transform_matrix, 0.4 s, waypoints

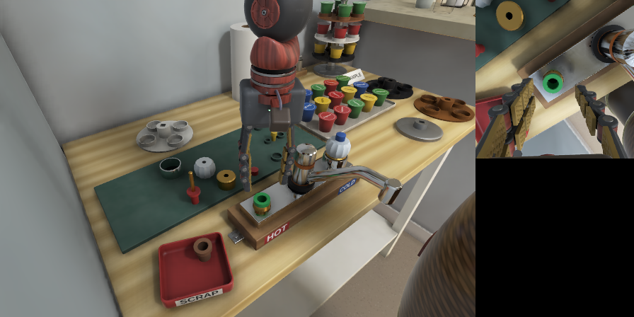R 447 190 134, 1 0 -100, -54 -84 -1, 56. Camera 174 451 471, 63 -46 -62, -60 -80 -2
matrix: 0.842 -0.540 0.009 0.447 -0.540 -0.842 0.003 0.190 0.006 -0.008 -1.000 0.134; gripper: 0.056

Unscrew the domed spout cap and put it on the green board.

matrix: 0.197 -0.980 0.006 0.446 -0.980 -0.197 -0.002 0.160 0.003 -0.005 -1.000 0.178
